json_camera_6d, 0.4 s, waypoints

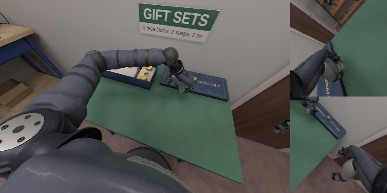R 466 149 313, -2 63 78, 16 -77 62, 60, tips 15 9 124, 24 84 126, 6 84 125, -10 41 66, -21 39 60. L 207 -40 552, 6 44 90, -95 -25 18, 26, tips 15 -27 124, 23 -69 125, 6 -68 125, -9 -41 58, -21 -41 52. Base. Camera 495, 0 -58 -81
{"right": {"position": [0.466, 0.149, 0.313], "rotation": [-0.987, -0.132, 0.087, 0.157, -0.768, 0.621], "gripper": 0.060, "thumb": [0.015, 0.009, 0.124], "index": [0.024, 0.084, 0.126], "middle": [0.006, 0.084, 0.125], "ring": [-0.010, 0.041, 0.066], "little": [-0.021, 0.039, 0.060]}, "left": {"position": [0.207, -0.040, 0.552], "rotation": [-0.304, 0.862, -0.405, -0.951, -0.250, 0.183], "gripper": 0.026, "thumb": [0.015, -0.027, 0.124], "index": [0.023, -0.069, 0.125], "middle": [0.006, -0.068, 0.125], "ring": [-0.009, -0.041, 0.058], "little": [-0.021, -0.041, 0.052]}, "base": [0.000, 0.000, 0.000]}

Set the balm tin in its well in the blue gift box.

{"right": {"position": [0.466, 0.149, 0.313], "rotation": [-0.987, -0.132, 0.087, 0.157, -0.768, 0.621], "gripper": 0.060, "thumb": [0.015, 0.009, 0.124], "index": [0.024, 0.085, 0.125], "middle": [0.006, 0.085, 0.125], "ring": [-0.010, 0.041, 0.066], "little": [-0.021, 0.039, 0.059]}, "left": {"position": [0.173, -0.098, 0.520], "rotation": [-0.305, 0.862, -0.405, -0.951, -0.251, 0.182], "gripper": 0.012, "thumb": [0.016, -0.045, 0.118], "index": [0.022, -0.058, 0.123], "middle": [0.006, -0.058, 0.122], "ring": [-0.010, -0.044, 0.055], "little": [-0.021, -0.041, 0.052]}, "base": [0.000, 0.000, 0.000]}
